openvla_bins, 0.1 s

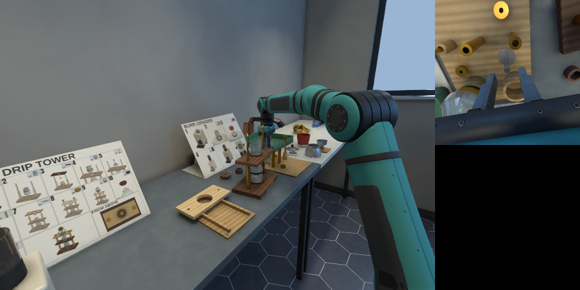R 267 10 1077, 6 96 28, -61 26 -75, 36. Camera 443, -6 -96 -29

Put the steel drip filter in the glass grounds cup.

129 134 130 128 128 128 83
